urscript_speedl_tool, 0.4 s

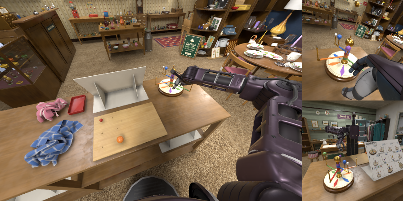R 152 406 506, -35 92 19, 47 0 88, 37, tips 13 15 105, 20 64 105, 5 65 105, -8 34 55, -18 33 50. Base. Head -10 47. Camera 589, 0 73 68, 100 0 0

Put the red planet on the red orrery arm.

speedl(in_tool([0.157, -0.192, 0.113, 0.14, 0.22, -0.27]), a=5)
rq_move(166)
set_thumb([0.001, 0.005, 0.000])
set_index([0.000, -0.002, 0.000])
set_middle([0.000, -0.005, -0.001])
set_ring([-0.002, 0.001, 0.002])
set_little([0.003, 0.000, 0.003])
set_base([0.000, 0.000, 0.000])
set_head([0.00, 0.00])
